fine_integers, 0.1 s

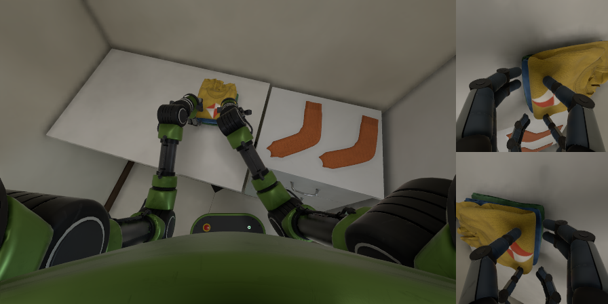R 571 1 855, 34 5 -94, -94 -1 -34, 33, tips 0 -26 146, 12 25 147, -12 24 147. L 587 125 855, 31 -15 -94, 90 -29 34, 34, tips 0 26 145, 12 -24 147, -12 -25 147. Base. Camera 92 0 1572, 40 0 -91, 0 -100 0
57133,58,85509,-20286,19966,-2955,3345,0,-2600,14571,1151,2480,14684,-1151,2430,14712,58707,12522,85525,22914,16585,2351,3365,0,2609,14546,1152,-2450,14699,-1151,-2481,14674,0,0,0

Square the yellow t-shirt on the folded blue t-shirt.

57146,-14,84247,-20151,19818,-3199,3362,0,-2607,14567,1151,2411,14677,-1152,2441,14706,58718,12544,84257,22737,16467,2534,3329,0,2616,14542,1152,-2460,14693,-1151,-2455,14666,-4,6,1
